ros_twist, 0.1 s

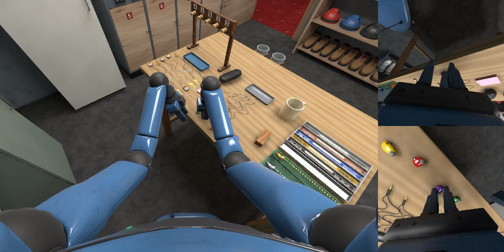R 621 -89 15, 10 1 -100, -3 100 0, 17. L 596 18 50, -3 -42 -91, 100 -7 0, 35. Camera 102 -1 686, 56 -1 -83, -1 -100 0

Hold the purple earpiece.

right_twist: {linear: {x: 0.000, y: 0.000, z: 0.000}, angular: {x: 0.00, y: 0.00, z: 0.00}}
right_gripper: {position: 0.033}
left_twist: {linear: {x: 0.000, y: 0.000, z: 0.000}, angular: {x: 0.00, y: 0.00, z: 0.00}}
left_gripper: {position: 0.035}
